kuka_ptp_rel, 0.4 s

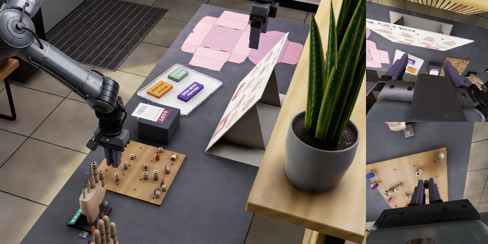R joints 5 70 -54 100 -44 -27 9, 252 -424 63, 0 0 -100, -100 0 0, 15. L joints 44 -20 -25 66 10 -114 22, 575 -53 376, 0 0 -100, 0 -100 0, 94. Torso joints 629. Base. Camera 821 -1441 1163, -25 73 -63, 94 35 3

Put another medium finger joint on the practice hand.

R: PTP_REL {A1 0.40, A2 13.82, A3 3.80, A4 8.32, A5 -3.72, A6 8.59, A7 4.94}
R: GRIP(0.0)
L: PTP_REL {A1 -0.05, A2 0.07, A3 -0.02, A4 0.12, A5 -0.02, A6 -0.08, A7 -0.01}
